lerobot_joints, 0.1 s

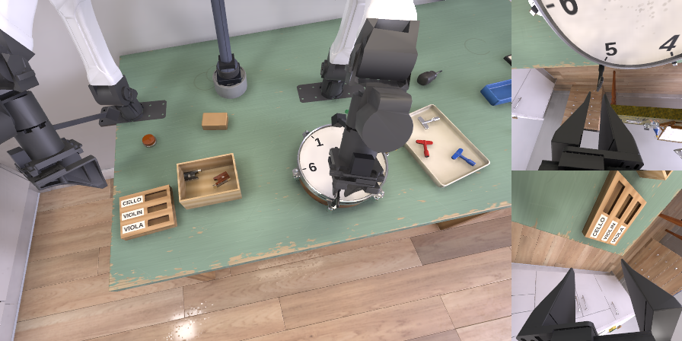R joints -9 -20 125 47 84 34, 329 -302 119, 48 2 -87, 57 75 34, 75. L joints 14 -1 108 36 89 -1, 425 205 128, 57 -16 -81, 27 96 0, 20. Camera 596 39 612, -44 1 -90, 11 99 -4
{"right_j1.pos": -9.3, "right_j2.pos": -19.6, "right_j3.pos": 124.6, "right_j4.pos": 46.6, "right_j5.pos": 84.2, "right_j6.pos": 33.6, "right_grip.pos": 100, "left_j1.pos": 14.4, "left_j2.pos": -0.7, "left_j3.pos": 108.5, "left_j4.pos": 36.1, "left_j5.pos": 89.2, "left_j6.pos": -1.2, "left_grip.pos": 26}

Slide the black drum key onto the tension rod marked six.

{"right_j1.pos": -9.3, "right_j2.pos": -19.6, "right_j3.pos": 124.6, "right_j4.pos": 46.6, "right_j5.pos": 84.2, "right_j6.pos": 33.6, "right_grip.pos": 100, "left_j1.pos": 14.3, "left_j2.pos": 1.5, "left_j3.pos": 109.6, "left_j4.pos": 34.0, "left_j5.pos": 89.1, "left_j6.pos": -1.6, "left_grip.pos": 26}
